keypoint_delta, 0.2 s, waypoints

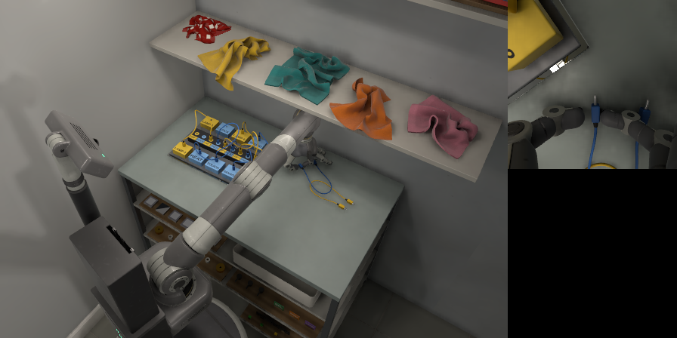R 203 1378 1255, 0 100 4, 93 -1 37, 19, tips 0 -22 157, 30 124 158, 0 20 160, -30 123 159. Base. Camera 1381, 0 74 67, 100 0 0

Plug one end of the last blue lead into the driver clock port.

R502501500503499501495499499t500502500i500502498m500498500r500503497 B500500500
